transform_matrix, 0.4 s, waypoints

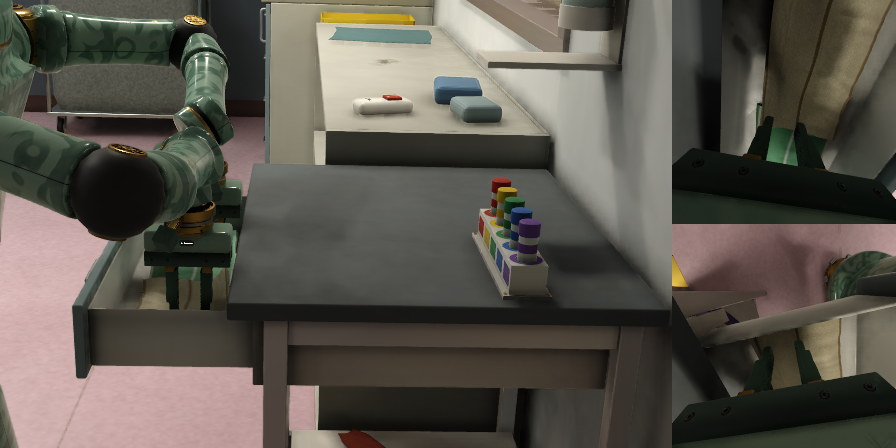R 451 -85 718, 0 0 -100, -100 0 0, 30. L 452 125 717, 0 1 -100, -100 0 0, 30. Base. Camera 593 -1313 1258, 4 95 -32, 100 -3 3
right matrix: -0.002 -1.000 -0.005 0.451 -1.000 0.002 0.001 -0.085 -0.001 0.005 -1.000 0.718; gripper: 0.030
left matrix: -0.003 -1.000 -0.001 0.452 -1.000 0.003 0.007 0.125 -0.007 0.001 -1.000 0.717; gripper: 0.030
base: 0.000 0.000 0.000

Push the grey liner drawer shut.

right matrix: -0.001 -1.000 -0.004 0.439 -1.000 0.001 0.000 -0.086 0.000 0.004 -1.000 0.842
left matrix: -0.003 -1.000 -0.001 0.440 -1.000 0.003 0.008 0.125 -0.007 0.001 -1.000 0.841
